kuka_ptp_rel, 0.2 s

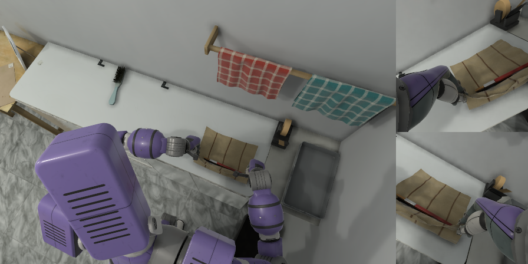R joints 24 40 -16 117 35 -83 34, 398 -216 856, -26 15 -96, 97 -1 -26, 0, tips 15 42 126, 22 53 126, 4 48 126, -13 47 122. L joints 68 34 -79 113 34 -79 80, 402 29 856, -26 -14 -96, -97 1 26, 0, tips 14 -43 125, 23 -50 126, 4 -48 125, -12 -46 122. Torso joints 485. Base. Camera 144 -190 1965, 30 21 -93, 39 -92 -8

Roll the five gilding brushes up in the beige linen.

R: GRIP(0.1)
